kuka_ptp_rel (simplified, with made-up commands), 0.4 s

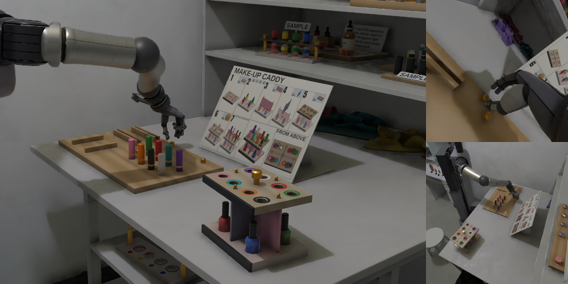R joints 82 39 68 76 -132 -52 86, 617 -201 812, 0 0 -100, 92 -40 0, 24, tips 12 21 104, 20 58 105, 5 57 105, -9 34 55. Torso joints 792. Base. Camera -838 -1145 1327, 84 46 -30, 48 -88 2

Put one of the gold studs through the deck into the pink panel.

PTP_REL {A1 -0.52, A2 -0.18, A3 -0.20, A4 -0.39, A5 -0.44, A6 0.48, A7 0.43}
GRIP(24.2)
